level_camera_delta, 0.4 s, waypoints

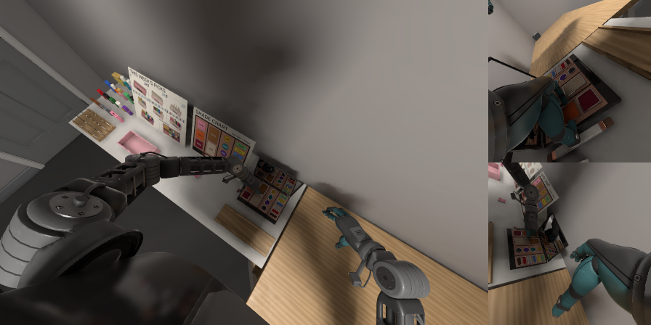R 317 633 -10, -1 100 1, -18 -1 98, 96, tips 15 -12 123, 21 106 124, 4 106 125, -13 107 122. L 39 891 194, 3 100 3, -82 0 57, 24, tips 16 -19 106, 17 -72 107, 7 -44 63, -10 -42 56. Base. Head 35 69. Camera 896, 0 93 36, 100 0 0

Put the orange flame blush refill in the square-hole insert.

R500500500t500500500i500500500r500500500 L499491500500500500503t500501500i500497501m500500501r500500501 B500500500
